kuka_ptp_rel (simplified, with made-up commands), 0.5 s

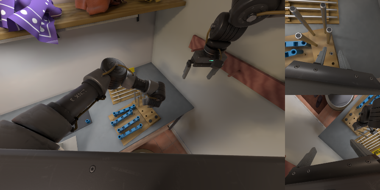R joints 130 34 -119 115 -71 26 167, 496 -255 440, 0 0 -100, 0 100 0, 110. L joints 81 -15 -121 79 -71 -33 20, 537 -34 124, 49 10 -87, 19 -98 -1, 37. Torso joints 890. Base. Head 1 54. Camera 145 2 776, 57 1 -82, 2 -100 0

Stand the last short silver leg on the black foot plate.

R: PTP_REL {A1 -0.09, A2 -0.13, A3 -0.06, A4 -0.30, A5 -0.01, A6 0.05, A7 -0.19}
L: PTP_REL {A1 -3.42, A2 0.69, A3 2.02, A4 -3.31, A5 0.91, A6 -2.55, A7 -5.41}
